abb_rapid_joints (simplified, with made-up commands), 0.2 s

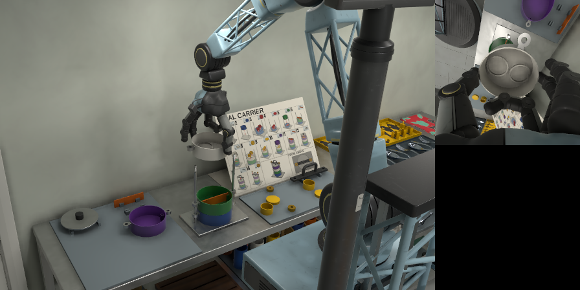R joints 8 20 10 110 -4 50 -12, 653 7 288, -1 1 -100, 96 28 0, 115, tips 0 -69 179, 30 85 178, 0 70 177, -30 -25 119. Torso joints 555. Base. Camera -506 774 972, 74 -50 -45, -56 -83 2
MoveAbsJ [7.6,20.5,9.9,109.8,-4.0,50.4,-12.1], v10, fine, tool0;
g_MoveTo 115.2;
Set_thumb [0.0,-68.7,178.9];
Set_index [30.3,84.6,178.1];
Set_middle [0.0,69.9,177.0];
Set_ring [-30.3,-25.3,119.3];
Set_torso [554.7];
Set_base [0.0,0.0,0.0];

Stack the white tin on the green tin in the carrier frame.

MoveAbsJ [7.3,20.1,9.5,110.9,-4.7,50.7,-11.4], v60, fine, tool0;
g_MoveTo 99.9;
Set_thumb [0.0,-64.2,179.6];
Set_index [30.3,84.5,177.6];
Set_middle [0.0,62.0,177.8];
Set_ring [-30.3,-25.2,119.2];
Set_base [0.1,0.0,0.0];
